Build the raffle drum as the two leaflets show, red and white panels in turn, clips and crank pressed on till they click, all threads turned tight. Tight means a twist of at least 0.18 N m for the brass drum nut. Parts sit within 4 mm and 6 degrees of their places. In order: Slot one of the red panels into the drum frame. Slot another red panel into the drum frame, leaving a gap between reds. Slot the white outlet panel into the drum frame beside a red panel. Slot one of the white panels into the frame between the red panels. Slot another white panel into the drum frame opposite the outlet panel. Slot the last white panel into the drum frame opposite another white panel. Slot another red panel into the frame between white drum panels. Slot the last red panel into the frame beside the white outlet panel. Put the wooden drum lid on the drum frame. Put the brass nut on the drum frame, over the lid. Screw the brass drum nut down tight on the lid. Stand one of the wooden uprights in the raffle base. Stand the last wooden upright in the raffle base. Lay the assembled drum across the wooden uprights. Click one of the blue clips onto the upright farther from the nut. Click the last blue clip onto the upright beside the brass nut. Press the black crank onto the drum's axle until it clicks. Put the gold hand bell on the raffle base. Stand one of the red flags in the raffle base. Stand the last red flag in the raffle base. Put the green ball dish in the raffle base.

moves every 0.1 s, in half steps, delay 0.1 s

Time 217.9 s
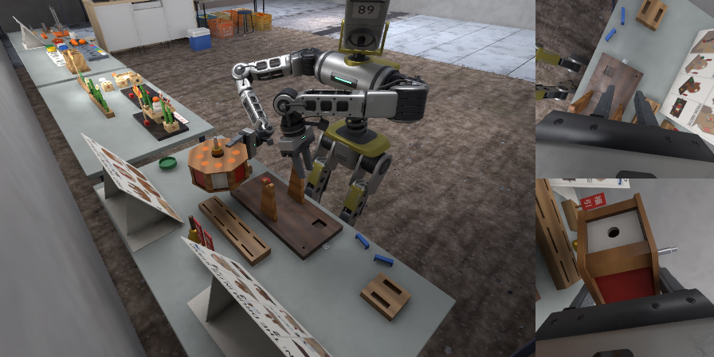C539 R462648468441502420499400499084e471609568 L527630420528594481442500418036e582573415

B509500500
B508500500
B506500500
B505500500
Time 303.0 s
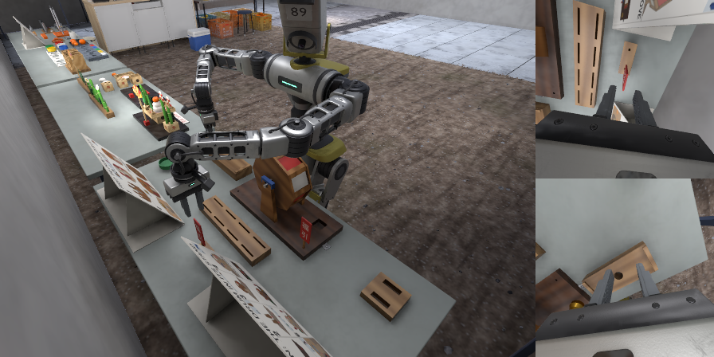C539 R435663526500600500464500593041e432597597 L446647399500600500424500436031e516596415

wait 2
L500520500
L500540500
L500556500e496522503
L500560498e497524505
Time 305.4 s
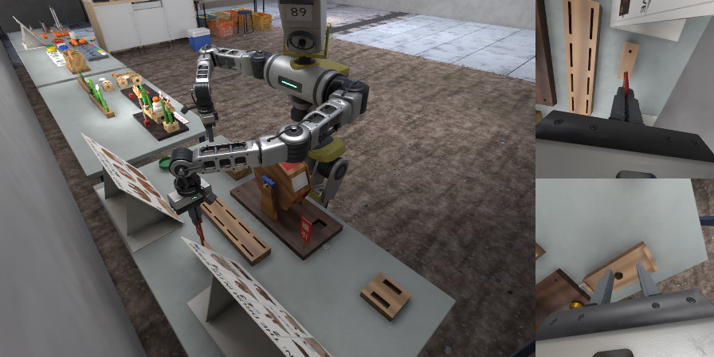C539 R435663525500600500464500593041e433597597 L446656399500600500424500436003e516600415

L513402540
L521414561e523456482
L526432581
L531454596
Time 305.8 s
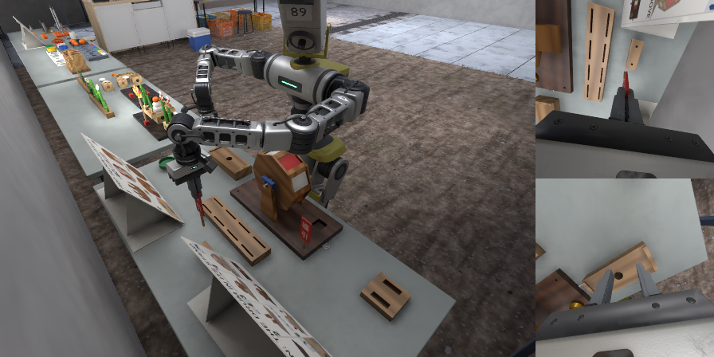C539 R435663525500600500464500593041e432597597 L448636408500600500423500436003e520591412

L535474608
L535492612
L536506614
L536520614e493506505
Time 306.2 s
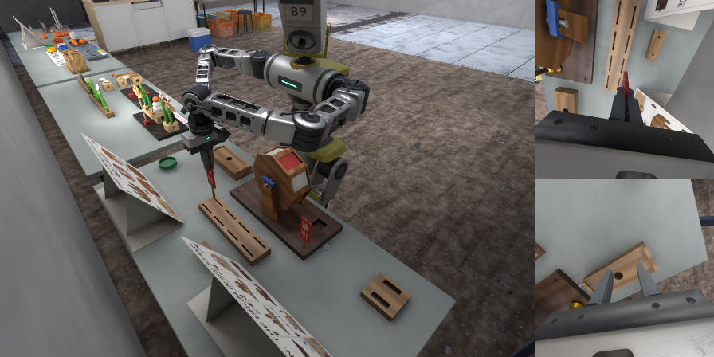C539 R435663526500600500464500593041e432597597 L455629430500600499423500436003e523589410

L535532612e486512511
L533542608
L532552602
L528564591
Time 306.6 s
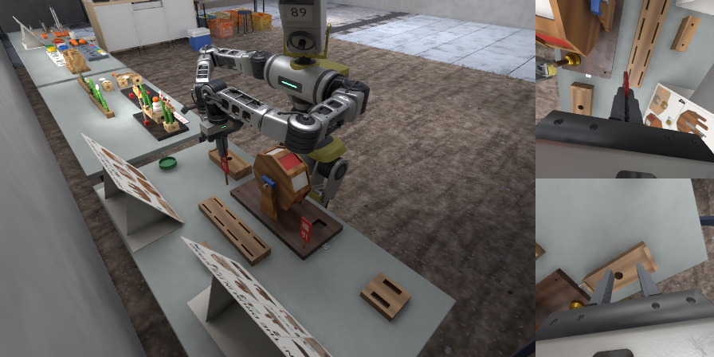C539 R435663525500600500464500593041e433597597 L463635454500600499424500436003e520592412

L523572575500500500500
L517574552
L509566531
L504546513
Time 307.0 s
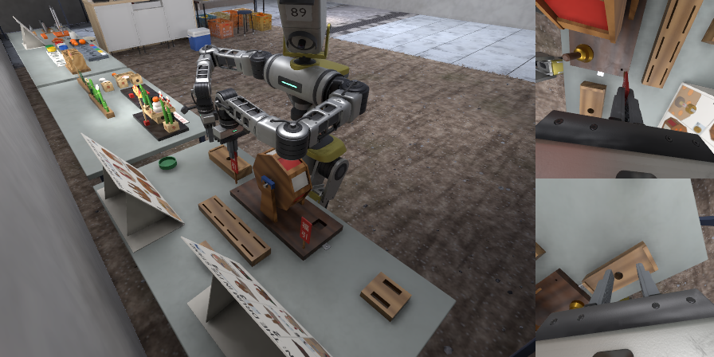C539 R435663526500600500464500593041e432597597 L467650470500600499424500435003e515600416

L501526504
hold
L500502500
L500500500
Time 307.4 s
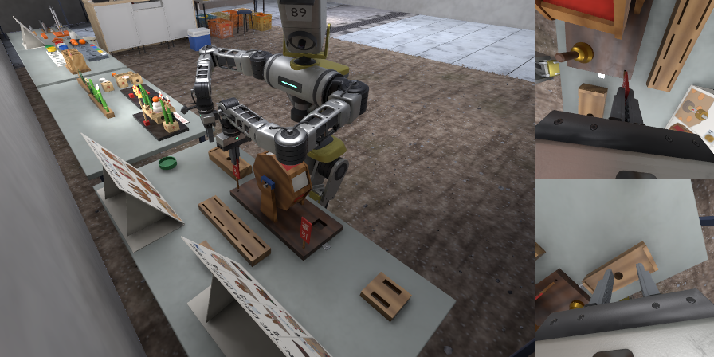C539 R435663525500600500464500593041e432597597 L468657472501600500424500436003e515604417

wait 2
L500500498
L499502496
L498506498
L498510500
L500510500
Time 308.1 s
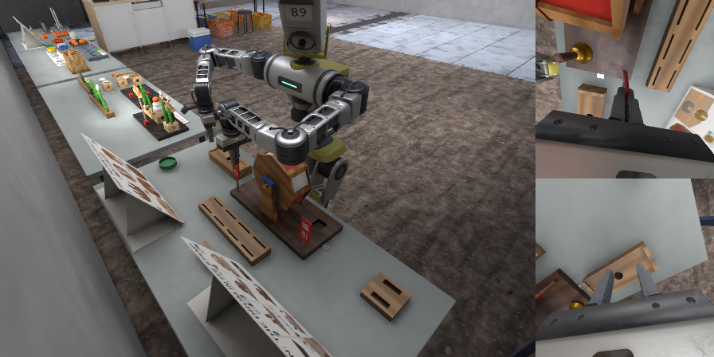C539 R435663525500600500464500593041e433597597 L468658471500600500424500436003e515604417

L500510500
L500512500
L500512500
L500512500
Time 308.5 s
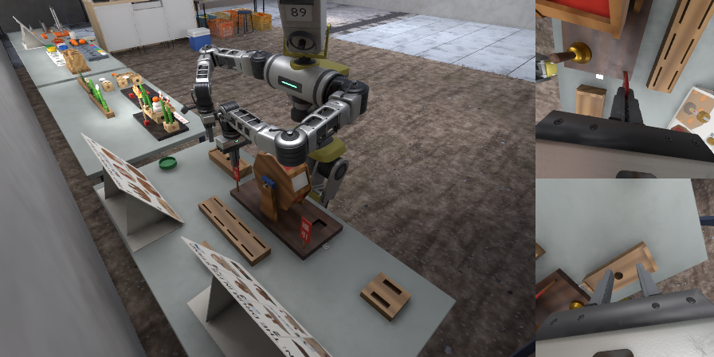C539 R435663525500600500464500593041e433597597 L468660471500600500424500436003e515605417

L500512500
L500508500
hold
hold
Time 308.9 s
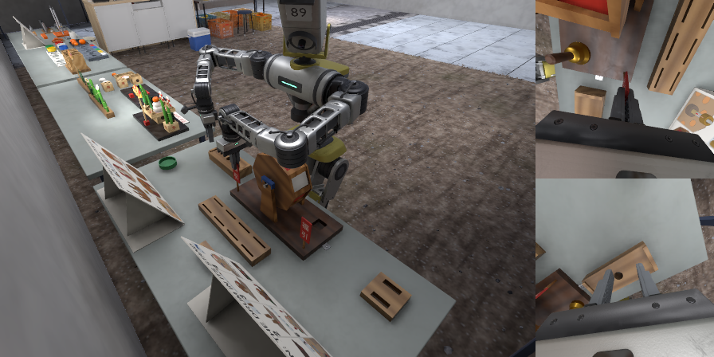C539 R435663525500600500464500593041e433597597 L468662471500600500424500436003e515606417

L496506499500500498506
L492512499499500496500
L494512501499500496500
L496508501
